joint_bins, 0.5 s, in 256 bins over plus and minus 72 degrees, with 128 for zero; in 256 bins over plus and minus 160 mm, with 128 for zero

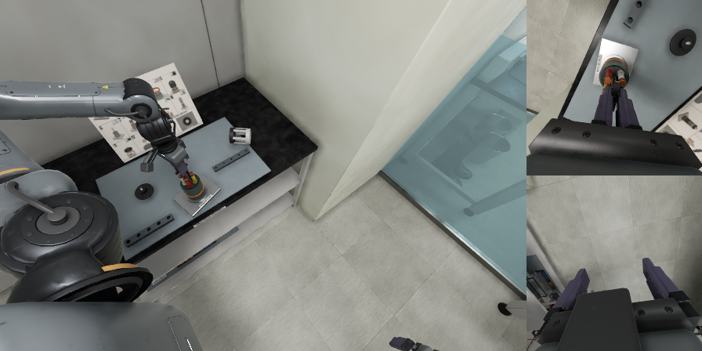R joints 4 1 7 96 1 -100 -8, 455 -301 837, 0 0 -100, 0 -100 0, 94. L joints 65 115 -88 125 -67 -3 121, 198 542 1000, 0 -1 -100, -36 93 -1, 12. Torso joints 507. Base. Head 55 59. Camera 199 55 1624, 29 42 -86, 82 -58 0

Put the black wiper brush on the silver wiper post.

128 128 128 128 128 128 128 255 127 126 126 127 130 127 128 1 128 128 128 128 128 128
